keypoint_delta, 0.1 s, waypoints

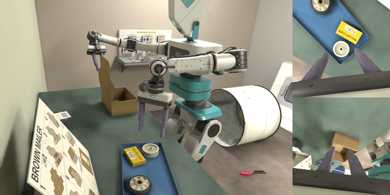R -288 364 1409, 33 77 -55, 80 8 59, 41. L 38 445 756, -5 99 -10, -89 0 45, 84. Base. Camera 554, 1 37 93, 100 -4 0

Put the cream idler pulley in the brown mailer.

R488499493483491489496482467 L499500500501500503501500501 B500500500
